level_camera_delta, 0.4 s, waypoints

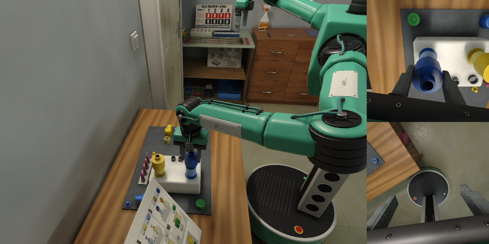R 280 288 1133, 0 100 0, 48 0 88, 110. L 15 582 533, 0 100 0, -97 0 25, 48. Base. Camera 764, -1 62 79, 100 2 0

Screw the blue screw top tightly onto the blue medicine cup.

R500500500500500500500 L500520500500501501491 B500500500
